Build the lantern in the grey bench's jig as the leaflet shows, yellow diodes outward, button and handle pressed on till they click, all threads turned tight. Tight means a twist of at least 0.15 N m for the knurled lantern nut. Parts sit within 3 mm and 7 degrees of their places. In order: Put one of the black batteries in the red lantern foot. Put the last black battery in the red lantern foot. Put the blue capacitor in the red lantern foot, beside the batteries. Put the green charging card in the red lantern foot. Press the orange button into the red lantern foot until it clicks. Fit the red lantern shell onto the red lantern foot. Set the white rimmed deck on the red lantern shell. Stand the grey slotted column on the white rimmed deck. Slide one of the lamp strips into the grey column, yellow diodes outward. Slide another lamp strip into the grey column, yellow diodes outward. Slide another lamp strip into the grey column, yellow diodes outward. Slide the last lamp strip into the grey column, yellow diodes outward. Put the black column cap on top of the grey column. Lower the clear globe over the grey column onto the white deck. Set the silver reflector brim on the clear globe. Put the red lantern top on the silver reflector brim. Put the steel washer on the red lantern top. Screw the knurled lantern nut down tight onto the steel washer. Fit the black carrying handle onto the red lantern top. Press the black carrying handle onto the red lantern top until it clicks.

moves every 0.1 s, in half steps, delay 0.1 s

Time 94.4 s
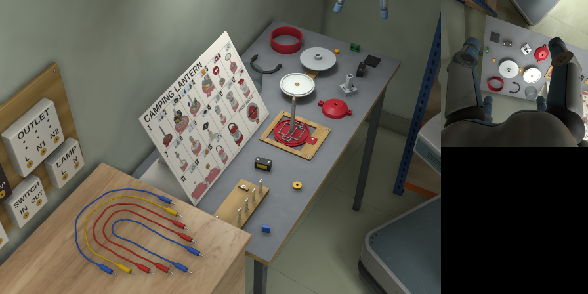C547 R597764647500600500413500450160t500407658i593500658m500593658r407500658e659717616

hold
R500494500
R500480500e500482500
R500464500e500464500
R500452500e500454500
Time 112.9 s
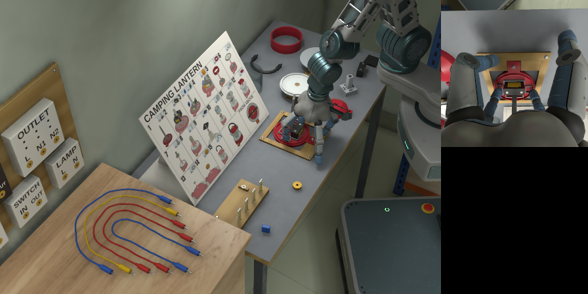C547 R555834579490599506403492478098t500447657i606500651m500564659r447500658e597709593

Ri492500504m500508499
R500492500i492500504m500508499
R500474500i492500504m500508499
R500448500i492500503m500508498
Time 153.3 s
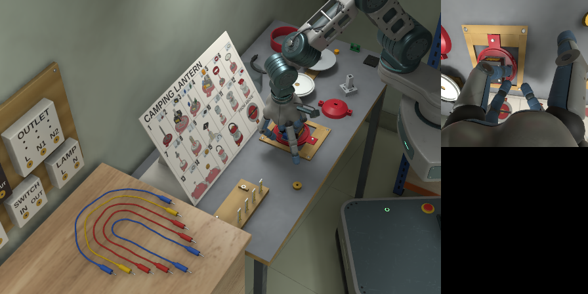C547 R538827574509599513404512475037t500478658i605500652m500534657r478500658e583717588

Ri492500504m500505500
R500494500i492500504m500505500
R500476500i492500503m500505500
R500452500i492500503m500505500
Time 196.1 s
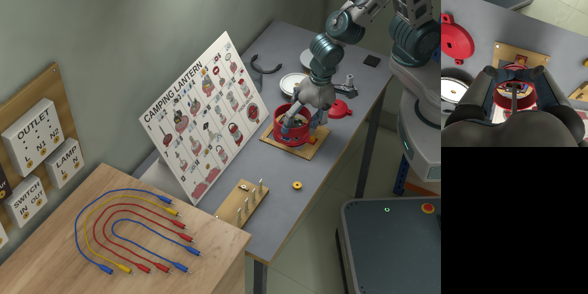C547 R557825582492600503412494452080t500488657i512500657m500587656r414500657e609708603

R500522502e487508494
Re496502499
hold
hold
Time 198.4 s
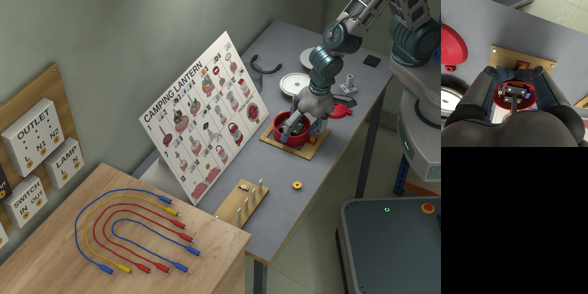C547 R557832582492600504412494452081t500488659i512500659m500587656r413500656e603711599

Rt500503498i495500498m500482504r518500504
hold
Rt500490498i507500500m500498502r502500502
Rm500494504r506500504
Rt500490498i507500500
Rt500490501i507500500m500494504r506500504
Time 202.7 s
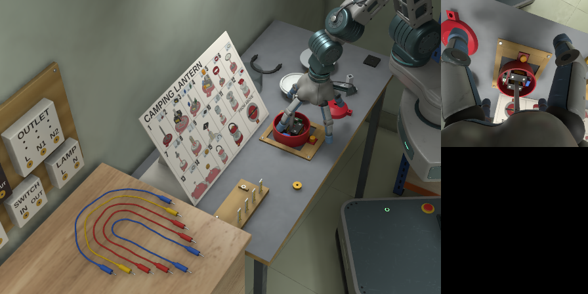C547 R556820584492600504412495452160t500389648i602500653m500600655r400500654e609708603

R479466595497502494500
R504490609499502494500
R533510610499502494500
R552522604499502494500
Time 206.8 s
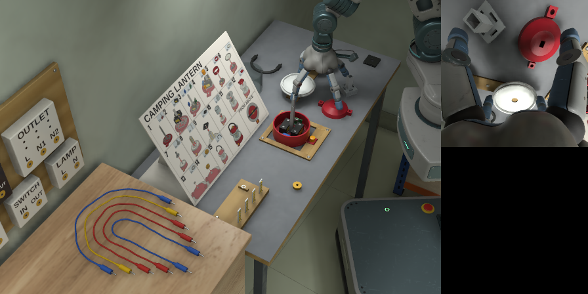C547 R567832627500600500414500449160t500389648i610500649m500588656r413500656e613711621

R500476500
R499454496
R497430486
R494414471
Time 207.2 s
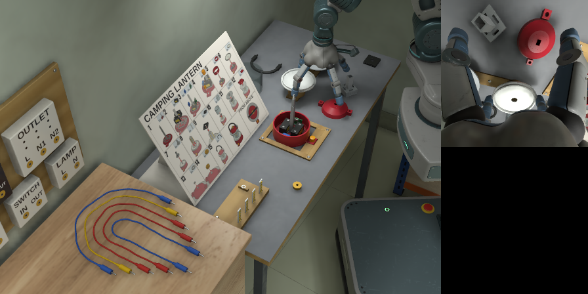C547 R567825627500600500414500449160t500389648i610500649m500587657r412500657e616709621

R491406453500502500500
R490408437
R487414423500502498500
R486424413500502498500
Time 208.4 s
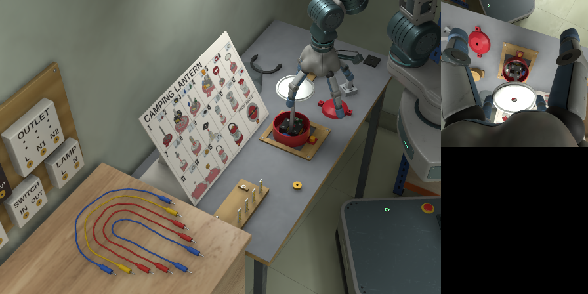C547 R559797581500600501412501453160t500389648i610500649m500587657r412500657e621704609

hold
R500502502
hold
hold
hold
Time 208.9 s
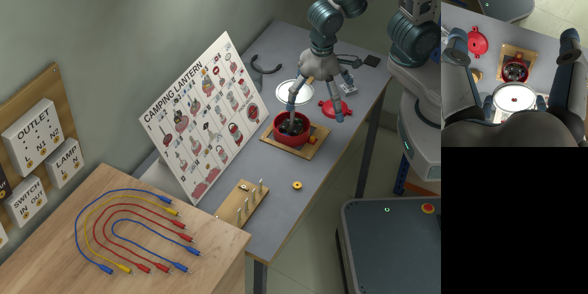C547 R559799581500600500412500452160t500389648i610500649m500587657r412500657e619704609

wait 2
R498504500500500502500
R496506499501500504500
R496504499
hold
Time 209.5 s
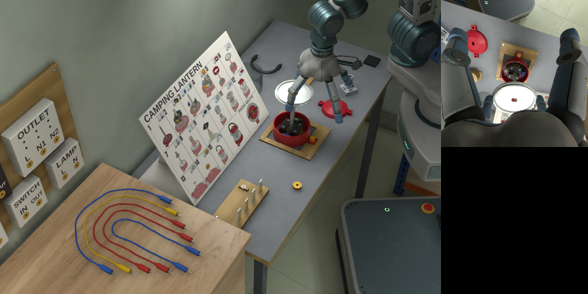C547 R559800581499600500412499453160t500389648i610500649m500587657r412500657e619704608

R500504500
R500510500
R500518500
R500522500
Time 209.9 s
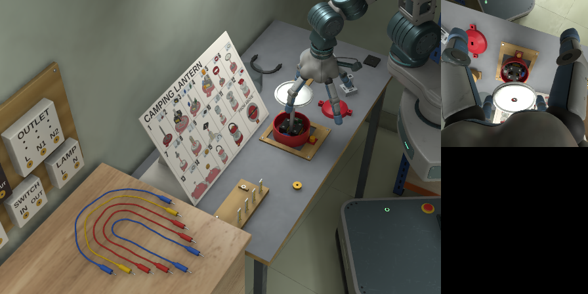C547 R559801581499600501412499452160t500389648i610500649m500587657r412500657e619704608

R502518500
R500514500
R500522500
R500532500
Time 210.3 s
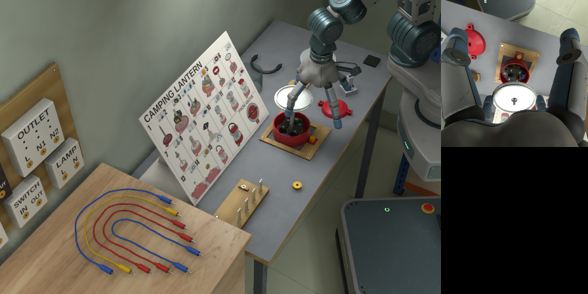C547 R559805581499600501412499452160t500389648i610500649m500587657r412500657e617705607

R500530500
R500520500
R500512500e496510501
R500506500
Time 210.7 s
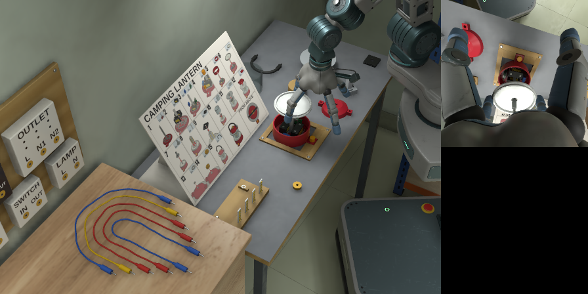C547 R559811581499600501412499452160t500389648i610500649m500587657r412500657e614705606

R502504502
R500504500
hold
hold
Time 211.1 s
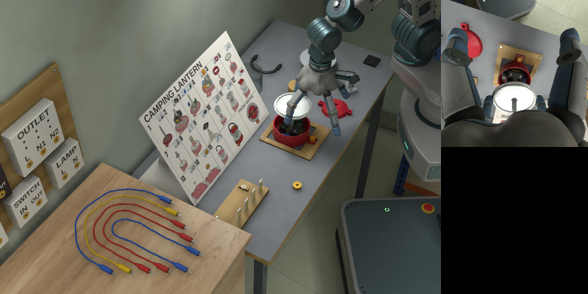C547 R559812581499600501412499452160t500389648i610500649m500587657r412500657e614706606

hold
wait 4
R500506500
R500514500
R500524500
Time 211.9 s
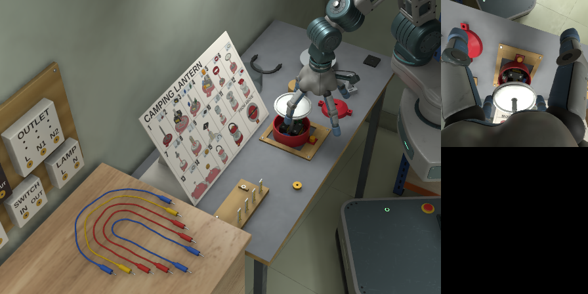C547 R559812581499600501412499452160t500389648i610500649m500587657r412500657e614706606

R500532500
R500544500
R500550500
R500548500
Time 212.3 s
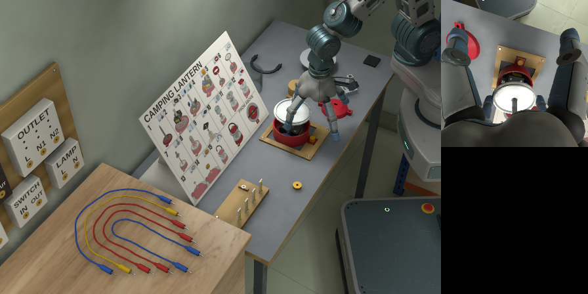C547 R559819581499600501412499452160t500389648i610500649m500587657r412500657e610708604

R500540500
R500530500
R500520500
R502510500
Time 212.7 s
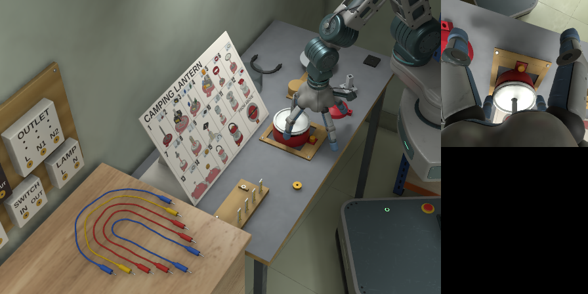C547 R559828581499600501412499452160t500389648i610500649m500587657r412500657e604710602

R502506500
R500506500
hold
hold
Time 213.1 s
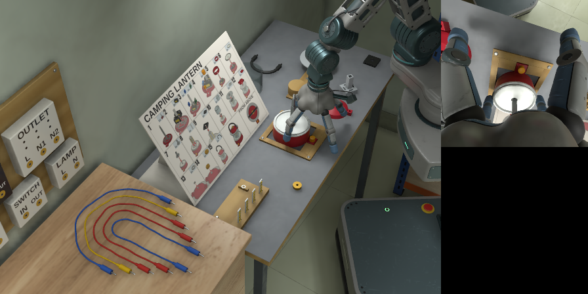C547 R559830581498600501412499453160t500389648i610500649m500587657r412500657e603711601

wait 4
Rm500502501r496500500
Rm500499502r497500500
Rm500497503r498500501
R500502500500500500500m500498502r498500500
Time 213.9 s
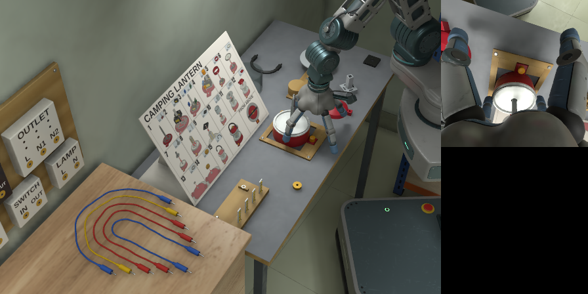C547 R559830581498600501412499452160t500389648i610500649m500589657r409500657e603711601

Rm500501501r498500500
Rm500505499r495500499
hold
Rm500513494r498500499
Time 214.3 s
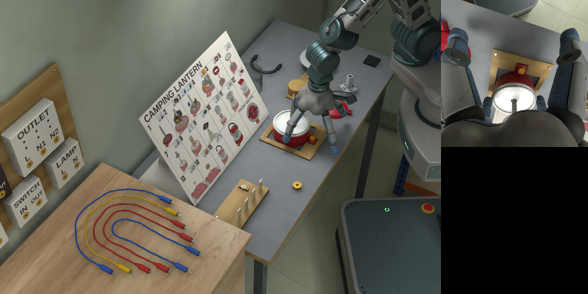C547 R559830581498600501412498452160t500389648i610500649m500591658r405500656e603711601

Rm500508496
Rm500504498r500500499
Rm500499501r499500500
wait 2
R500486500
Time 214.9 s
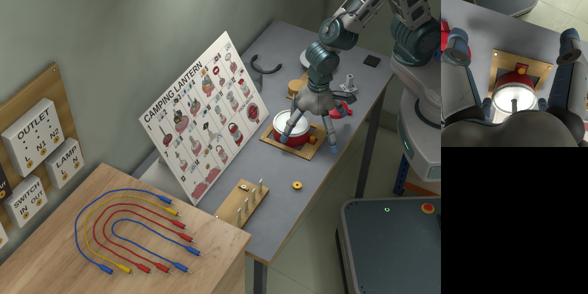C547 R559830581498600501412499452160t500389648i610500649m500598655r403500655e603711601

R500474500
R500470500
R500476500
R500486500
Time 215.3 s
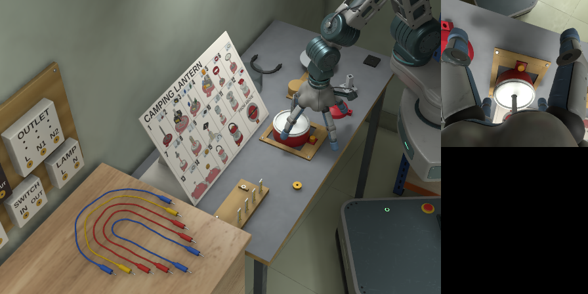C547 R559826581498600501412498452160t500389648i610500649m500598656r403500656e606709602

hold
hold
hold
R514494510t500529510i472500509m500484502r516500502
R531486523
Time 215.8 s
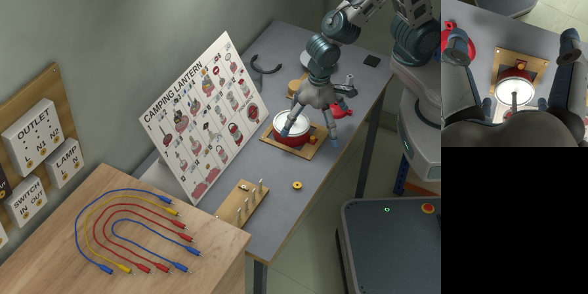C547 R559824581498600501412499452160t500389648i610500649m500598656r403500656e607709603

R554474539500502498500t500525507m500486501r515500501
R572466549500504498500t500514501i485500501m500489500r512500500
R583464560500504498500t500511500i488500500m500489500r511500500
R585466571500504498500t500511500i489500500m500489500r511500500
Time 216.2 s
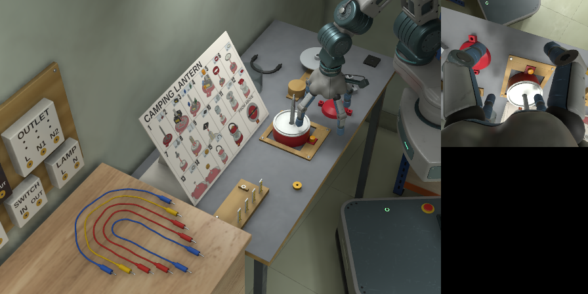C547 R569819588498600501411499454142t500420658i582500658m500581658r420500658e619705609

R577476583500506498500t500511500i488500500m500489500r511500500e608498534
R566486593502506498500t500511500i488500500m500489500r511500500e593502519
R554496604501506496500t500511500i488500500m500489500r511500500e567502508
R537506607500506498500t500511500i488500500m500489500r512500500
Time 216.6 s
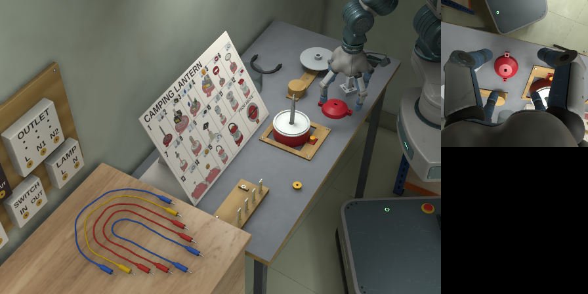C547 R585814605499600501410499457115t500434658i568500658m500568658r433500658e641704617

R526514605500504498500t500512500i488500500m500489500r512500500
R522514596500504498500t500512500i488500500m500488500r512500500
R513510569t500512500i488500500m500488500r512500500
R508506541502502500500t500512500i488500500m500488500r512500500
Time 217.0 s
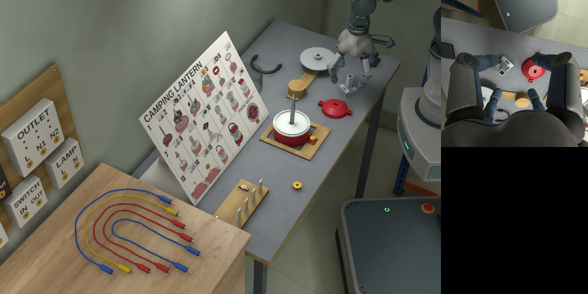C547 R592816627500600499409500460088t500448658i555500658m500555658r447500658e647705619

R504502520t500513500i488500500m500487500r512500500
Rt500513500i487500500m500487500r513500500
Rt500513500i487500500m500487500r513500500
Rt500512500i487500500m500487500r513500500
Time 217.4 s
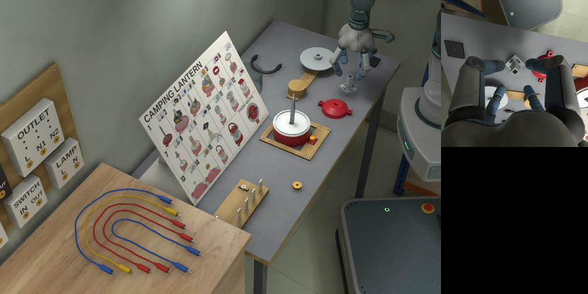C547 R593817633500600500408500460058t500463658i541500658m500541658r460500658e646705620

Rt500506500i488500500m500487500r511500500
Rt500504500i494500500m500494500r506500500
Rt500502499m500497499r502500499
Rt500505498i495500498m500495498r506500498
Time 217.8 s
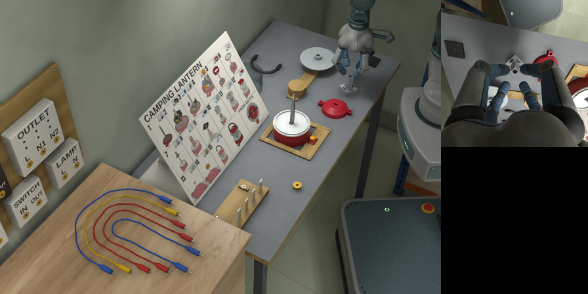C547 R593817632500600500408500460034t500474658i527500658m500527658r474500658e646705620

Rt500501500i497500500m500498500r502500500
Ri498500500r501500500
hold
hold
R500514498
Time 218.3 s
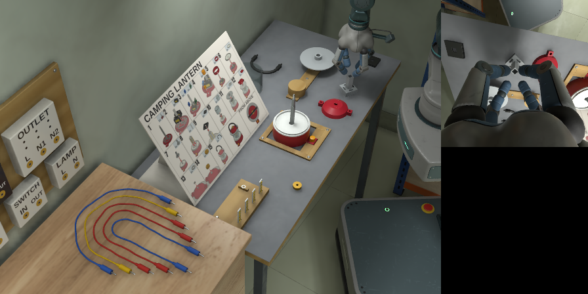C547 R593817632500600500408500460030t500476658i525500658m500525658r476500657e646705620

R498530498
R498540498
R500542500
R502534500
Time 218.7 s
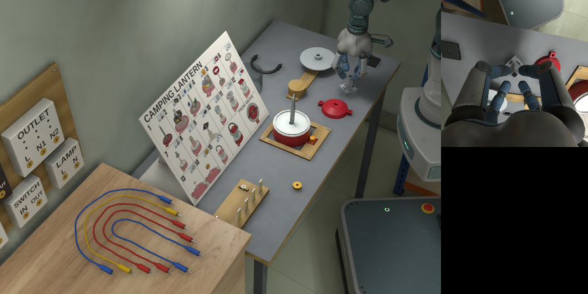C547 R593822632501600500408501460030t500476658i525500658m500525658r476500657e642706621

R500522500
R500510500
R500504500
hold
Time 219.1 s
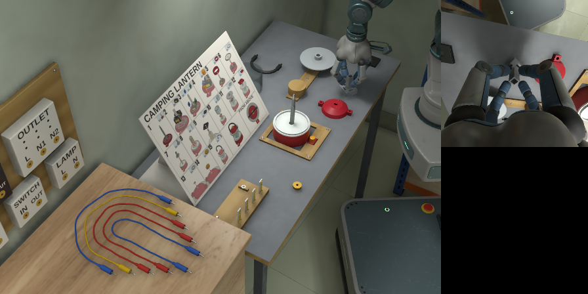C547 R593827632501600500408500460030t500476658i525500658m500525658r476500657e638707622

hold
Rt500507500i494500500m500493500r505500500
Rt500504499i497500499m500496499r503500499
Rt500509496i487500494m500487494r512500495
Rt500506500i495500500m500494500r504500500
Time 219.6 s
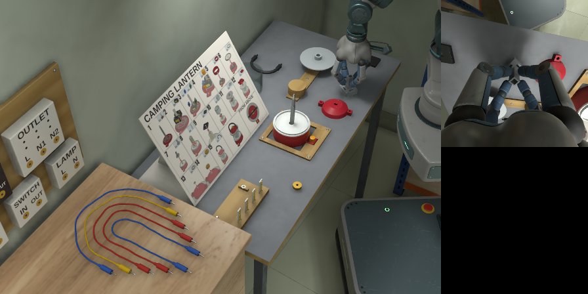C547 R593827632500600500408500460022t500480658i521500658m500521658r478500657e638707622

Rt500503501i498500501m500497501
Rt500498501i502500501m500502501r498500501
Rt500505495i491500494m500490493r510500494
Rt500512491i480500487m500479486r520500487
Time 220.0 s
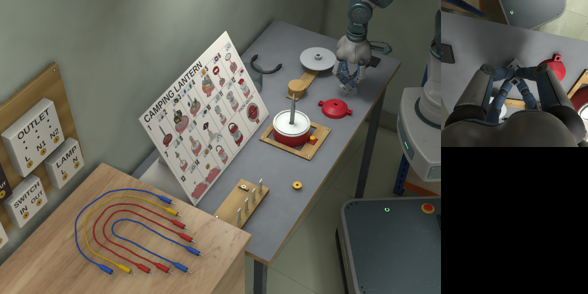C547 R593827632500600500408500460015t500483657i517500657m500517657r482500656e638707622

Rt500519490i473500484m500473483r527500484
Rt500517492i475500486m500475485r524500486
Ri476500486
hold
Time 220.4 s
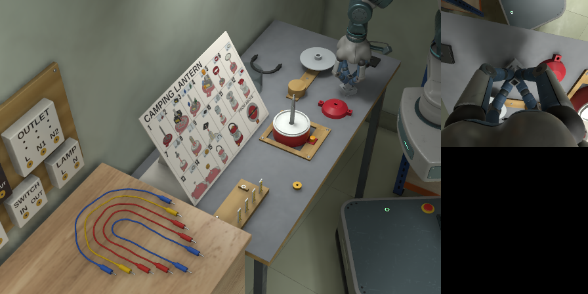C547 R593827632500600500408500460010t500485656i514500655m500514655r485500655e638707622

Ri476500485
hold
R500490500
R500476500
R490456490500494500500
R475436476500488500500
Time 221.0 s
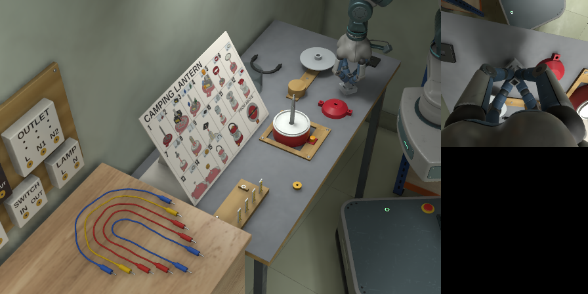C547 R593825632500600500408500460010t500485656i514500655m500514655r485500655e640706621

R456426460500484500500
R443426444500478500500
R432430433500474500500
R428436430500472500500
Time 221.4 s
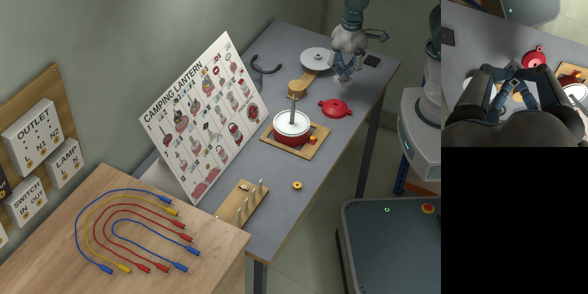C547 R585811625500600500413500450010t500485656i514500655m500514655r485500655e644704619

R425438429500470498500
R425438427500470498500
R425438427500470500500
R425438429498470500500
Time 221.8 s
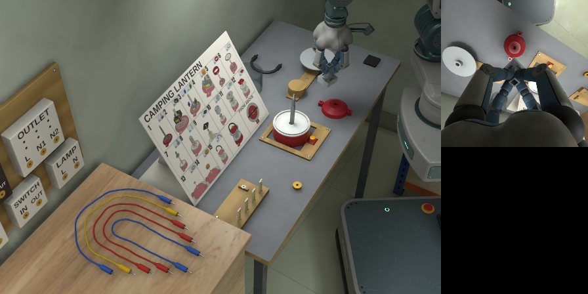C547 R570797610500600501425501433010t500485656i514500655m500514655r485500655e636704617

R425440429498470500500
R423442429500472500500
R428458430500476500500
R435484437500482500500
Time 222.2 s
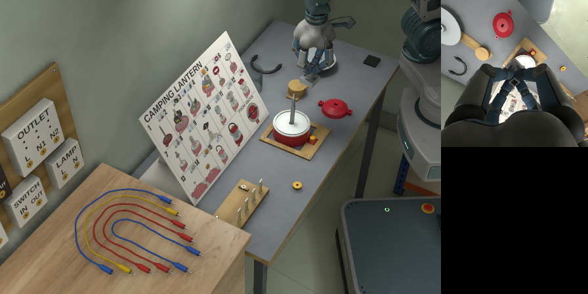C547 R554784595500600500441500419010t500485656i514500655m500514655r485500655e623705613

R453510454500488500500e447518477
R476526478
R495524497
R500512500
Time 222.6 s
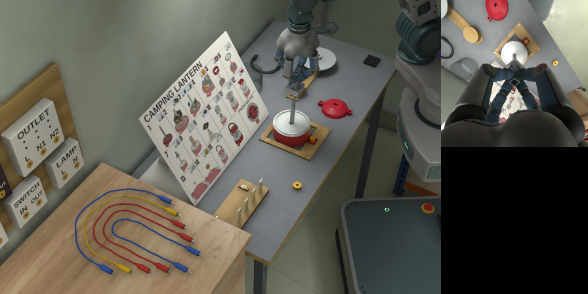C547 R544785586501600501449501414010t500485656i514500655m500514655r485500655e611708608

hold
hold
hold
R500500500500498500500
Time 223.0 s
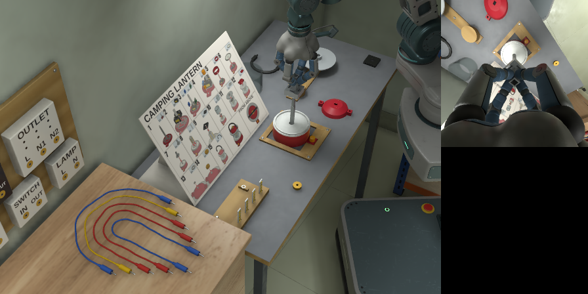C547 R544786586500600500449500414010t500485656i514500655m500514655r485500655e611708608

hold
hold
R500504500
R500508500502500498500
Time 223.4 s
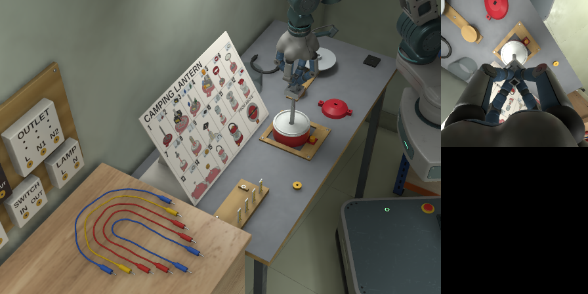C547 R544786586500600500450500414010t500485656i514500655m500514655r485500655e612708608

hold
R498502498
R500504500
R500510500
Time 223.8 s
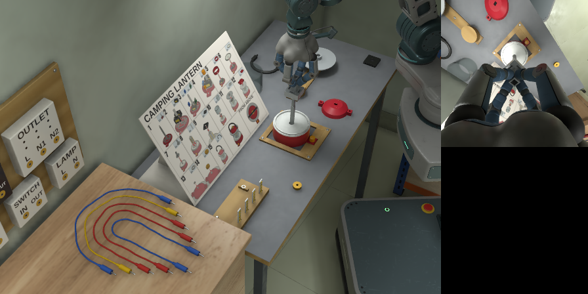C547 R544787586501600501450501414010t500485656i514500655m500514655r485500655e611708608

R500516500
R500520500
R500518500
R500516500
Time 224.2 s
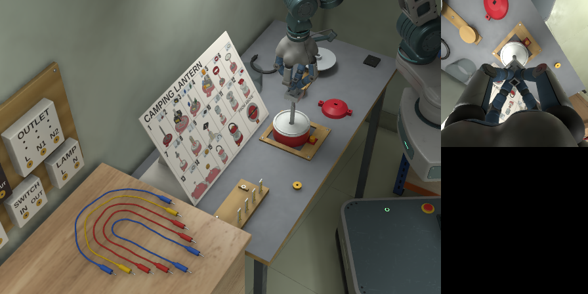C547 R544790586501600501450502414010t500485656i514500655m500514655r485500655e610709607

R500524500
R500534500
R500528500
R500518500
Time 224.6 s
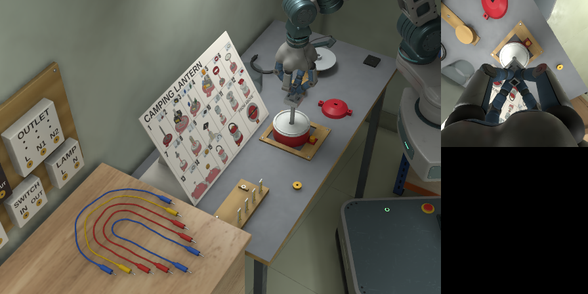C547 R544796586501600501450502414010t500485656i514500655m500514655r485500655e609709607

R500512500i475500484m500476485r524500485
R500508500
R500506500
hold
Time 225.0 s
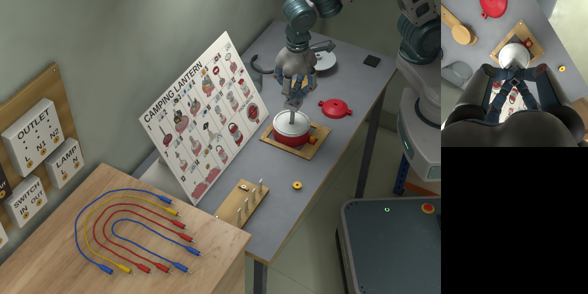C547 R544799586501600501450502414010t500485656i514500655m500514655r485500655e608710607

R500502500
hold
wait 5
R500506500
R500514500
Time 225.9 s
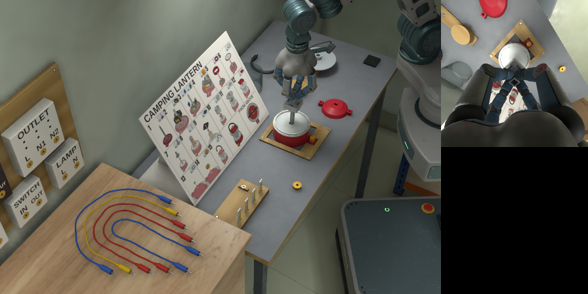C547 R544799586501600501450501414010t500485656i514500655m500514655r485500655e608710607

R500524500
R500532500
R500544500
R500550500500498500500
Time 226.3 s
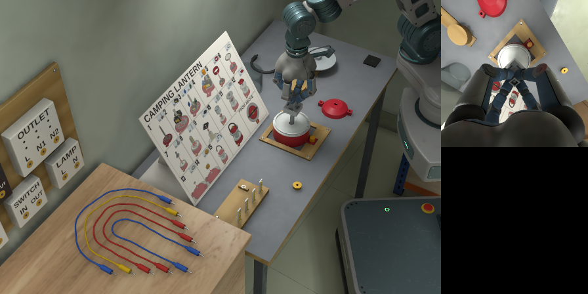C547 R544804586501600501450502414010t500485656i514500655m500514655r485500655e606711606

R500546500
R500538500500500500500
R500526500
R500516500
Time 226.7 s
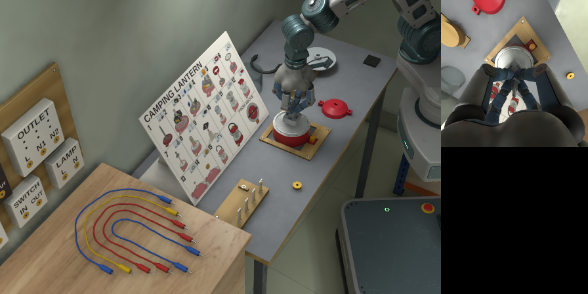C547 R544814586502600501450502413010t500485656i514500655m500514655r485500655e603713605

R500510500
R500508500
hold
R500504500
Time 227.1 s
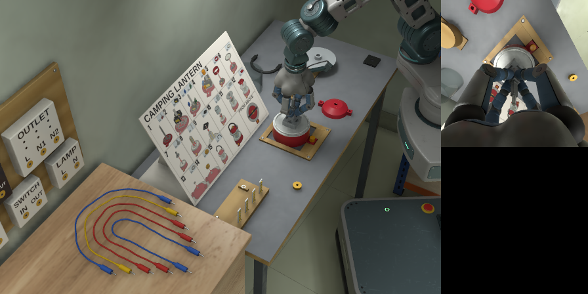C547 R544816586502600501450502413010t500485656i514500655m500514655r485500655e602714605

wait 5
Rt500493499i505500500m500505500r495500500
hold
Rt500493499
Rt500492500i505500500m500505500r495500500
Rt500495501i505500499m500505499r495500499
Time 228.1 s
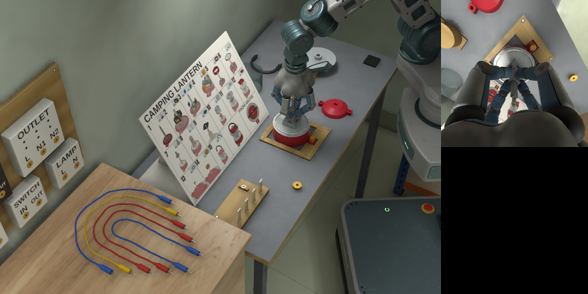C547 R544817586502600501450502413020t500479655i518500655m500518655r482500655e601714605

Rt500497502i508500501m500505499r495500499
Rt500499502i506500502m500506500r493500501
Rm500508502r491500503
Rm500509502r490500503
